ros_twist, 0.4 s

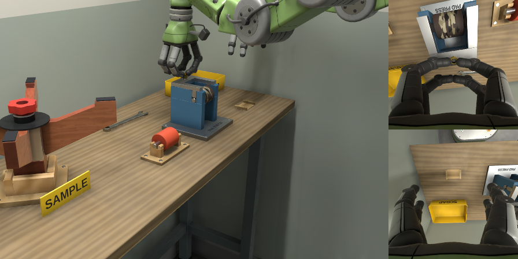R 441 -233 186, 0 0 -100, 3 100 0, 126, tips 18 -74 147, 18 74 147, -18 74 147, -18 -74 147. L 542 -17 130, 0 0 -100, 20 98 0, 8, tips 18 12 130, 18 -11 130, -18 -6 130, -18 6 129. Base. Camera -32 922 447, 45 -80 -39, -87 -50 3

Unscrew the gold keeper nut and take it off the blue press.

right_twist: {linear: {x: 0.000, y: 0.000, z: 0.000}, angular: {x: 0.00, y: 0.00, z: 0.00}}
right_gripper: {position: 0.126}
right_thumb: {thumb_x: 0.000, thumb_y: 0.000, thumb_z: 0.000}
right_index: {index_x: 0.000, index_y: 0.000, index_z: 0.000}
right_middle: {middle_x: 0.000, middle_y: 0.000, middle_z: 0.000}
right_ring: {ring_x: 0.000, ring_y: 0.000, ring_z: 0.000}
left_twist: {linear: {x: -0.012, y: 0.037, z: -0.001}, angular: {x: 0.01, y: -0.01, z: 2.19}}
left_gripper: {position: 0.000}
left_thumb: {thumb_x: 0.000, thumb_y: -0.006, thumb_z: -0.003}
left_index: {index_x: 0.000, index_y: 0.002, index_z: -0.005}
left_middle: {middle_x: 0.000, middle_y: 0.007, middle_z: -0.005}
left_ring: {ring_x: 0.000, ring_y: -0.007, ring_z: -0.005}
cmd_vel: {linear: {x: 0.000, y: 0.000}, angular: {z: 0.000}}
